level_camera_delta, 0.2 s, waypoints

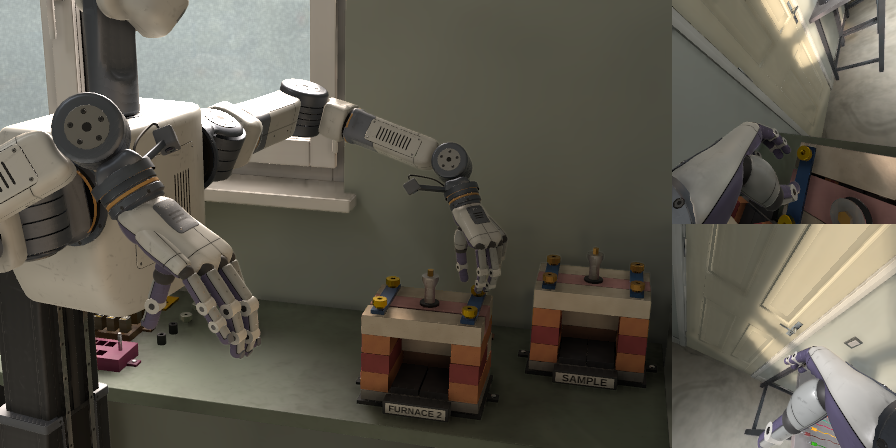R -137 405 938, 0 100 0, 91 0 -41, 96, tips 15 -12 123, 21 106 124, 4 106 125, -13 107 122, -28 104 102. L 255 650 1730, 0 100 0, -47 0 88, 41, tips 15 -19 124, 24 -75 125, 7 -75 125, -10 -40 66, -21 -39 60. Base. Camera 896, 0 30 95, 100 0 0

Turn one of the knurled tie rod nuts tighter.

R500500500t500500500 L497498491500480500501t501500500m500499500r500500500l500500500 B500500500
